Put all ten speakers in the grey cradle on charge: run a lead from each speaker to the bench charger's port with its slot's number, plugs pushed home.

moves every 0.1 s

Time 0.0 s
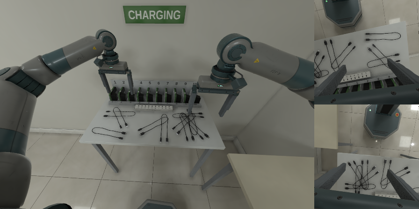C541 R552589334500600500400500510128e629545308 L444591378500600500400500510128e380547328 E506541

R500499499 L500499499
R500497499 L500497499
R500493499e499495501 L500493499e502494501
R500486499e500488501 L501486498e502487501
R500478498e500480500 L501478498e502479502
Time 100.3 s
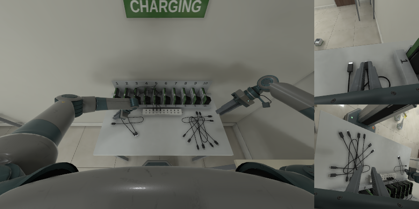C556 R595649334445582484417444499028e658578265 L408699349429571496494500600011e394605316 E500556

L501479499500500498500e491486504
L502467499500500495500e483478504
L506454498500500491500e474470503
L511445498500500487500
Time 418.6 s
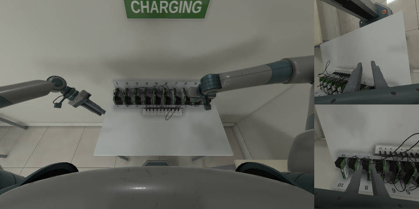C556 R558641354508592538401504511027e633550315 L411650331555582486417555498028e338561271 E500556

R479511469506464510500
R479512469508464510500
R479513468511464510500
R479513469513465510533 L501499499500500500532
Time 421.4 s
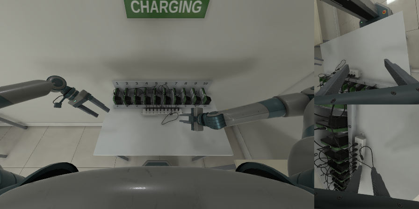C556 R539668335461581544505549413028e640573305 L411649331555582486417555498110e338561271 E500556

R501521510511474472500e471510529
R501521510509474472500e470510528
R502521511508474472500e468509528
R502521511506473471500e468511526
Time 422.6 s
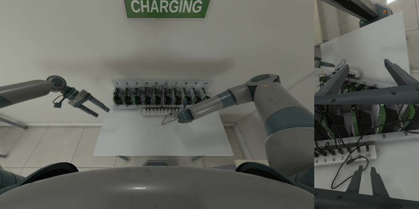C556 R540690347503591542597508476025e608583327 L411649331555582486417555498110e339561271 E500556

R503521510499494494500e492518497
R503519508e497518494
R502515506
R502510504
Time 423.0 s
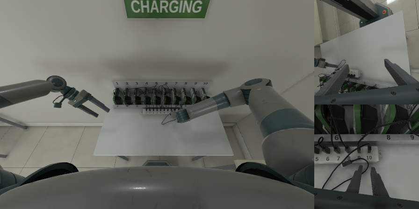C556 R540698351507591541599500484025e606589326 L411649331555582486417555498110e339561271 E500556

R501505502501500500475
hold
hold
hold
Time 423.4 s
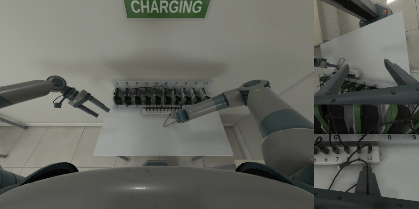C556 R540700352507591542599500484003e605590326 L411650331555582486417556498110e339561271 E500556

hold
hold
R502498497
R503496493499501501500
R505493487499503501500
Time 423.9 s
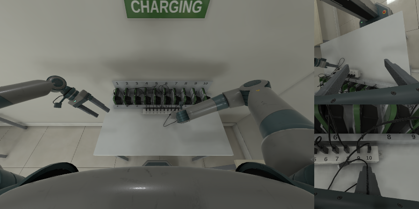C556 R541700352507591542599500484003e606590326 L411649331555582486417556498110e339561271 E500556

R507491481498505501500
R510489475498506501500
R512489471498507501500
R514491468498508501500
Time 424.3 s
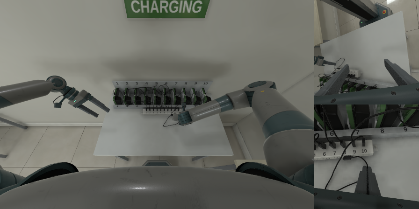C556 R544696344508592539597501477003e610589323 L411649331555582486417556498110e339561271 E500556

R515493467498508500500
R517495467498509500500
R518497468498509500500
R518499468498509501500
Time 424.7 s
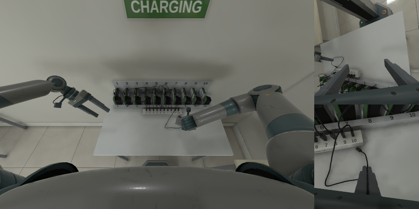C556 R549694333512593536594501467003e615591319 L411649331555582486417556498110e339561271 E500556

R518501468498508501500
R518504468498508501500
R518506469498508500500e510507488
R516509473498508500500
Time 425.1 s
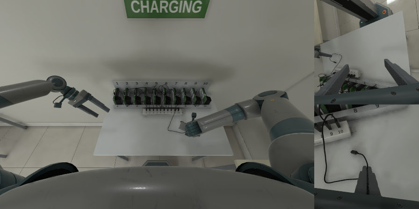C556 R555695322514593533591501458003e620594314 L411649331555582486417556498110e338561271 E500556

R514510477498507500500
R509510484499505500500
R506508490499503500520
hold
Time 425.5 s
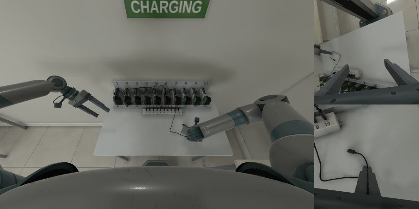C556 R559699316516594530588500452006e622597311 L411650332555582486417555498110e338561271 E500556

R502502498
hold
hold
R501499499
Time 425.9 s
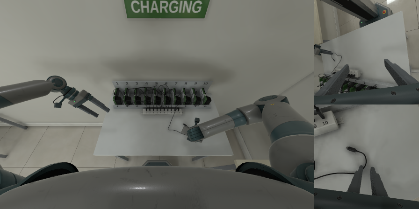C556 R559700316516594529587500452023e622597311 L411650331555582486417555498110e339561271 E500556

hold
R501495499
R501491499
R501482499
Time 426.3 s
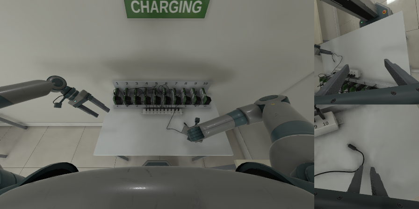C556 R559698316516594529587500452023e622596311 L411650331555582486417556498110e338561271 E500556

R501474499
R501466500
R500462499
R500462499
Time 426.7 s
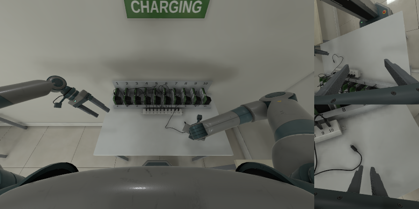C556 R559688316516594530588500452023e625591312 L411650331555582486417556498110e338561271 E500556

R501465499
R501473499
R501482499
R501491499
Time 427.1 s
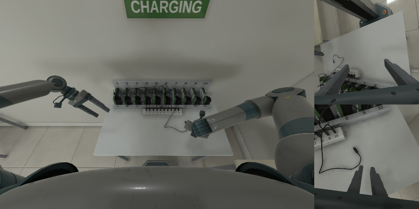C556 R559678316516594530588500452023e626586313 L411650332555582486417556498110e339561271 E500556

R501496499
hold
hold
hold
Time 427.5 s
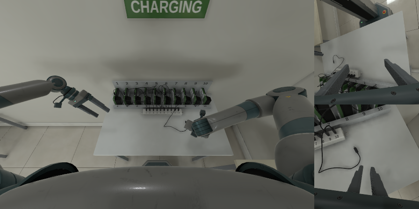C556 R559677316516594529588500452023e626586313 L411650331555582486417555498110e338561271 E500556

hold
hold
hold
hold
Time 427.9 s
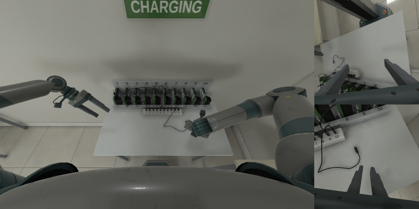C556 R559677316516594529587500452023e626586313 L411650331555582486417555498110e338561271 E500556

hold
hold
hold
hold
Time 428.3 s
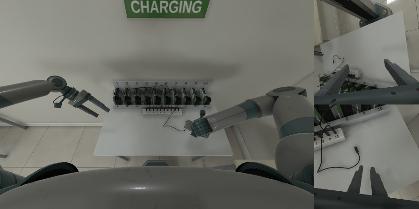C556 R559677316516594529587500452023e626586313 L411650331555582486417555498110e338561271 E500556

hold
hold
hold
hold
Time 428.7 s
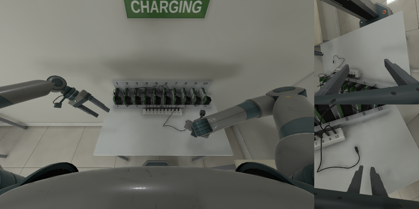C556 R559677316516594529588500452023e626586313 L411650331555582486417555498110e338561271 E500556

hold
hold
hold
hold
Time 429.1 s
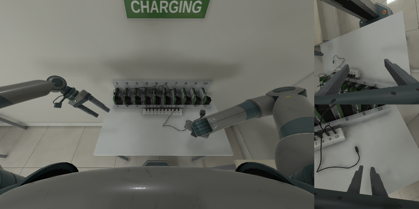C556 R559677316516594529588500452023e626586313 L411650331555582486417555498110e338561271 E500556

hold
hold
R501498505503498500500e501495503
R501496513506494501500
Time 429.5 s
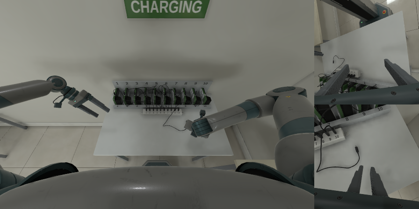C556 R559677316516594530588500452023e626586313 L411650331555582486417555498110e338561271 E500556

R500493526511488501500
R500491538515483501503
R499490549520478500500e516492488
R499491556525474499500e521499479
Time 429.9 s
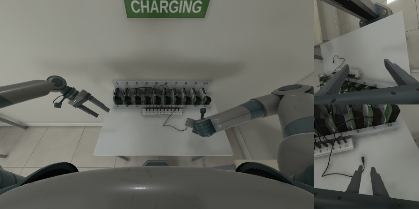C556 R559674328508588547595507469026e630582312 L411649331555582486417556498110e339561271 E500556

R498496549527474497500e523515469
R498504535527475496500e519524466
R497518516524479496500e513535464
R498531502520484497500e506538468
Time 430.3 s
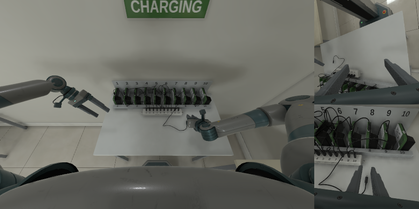C556 R557675343494570571600508500026e636589302 L411649331555582486417555498110e338561271 E500556

R498539494513489498500
R499540492
R499531495503497500500
R500521497
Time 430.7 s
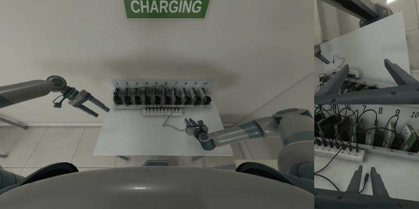C556 R557689341488561578599506511026e635599296 L411649332555582486417555498110e338561271 E500556

hold
hold
hold
R500500499
hold
